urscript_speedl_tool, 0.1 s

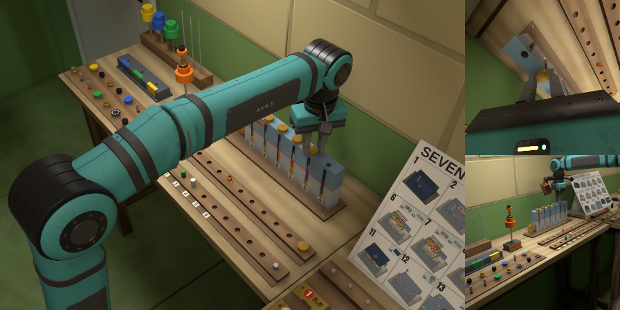R 173 749 788, 0 100 0, -97 0 -23, 24. Camera 885, -1 70 72, 100 1 0

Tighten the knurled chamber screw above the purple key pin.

speedl(in_tool([0.000, 0.000, 0.004, 0.01, 0.00, -2.02]), a=5)
rq_move(165)
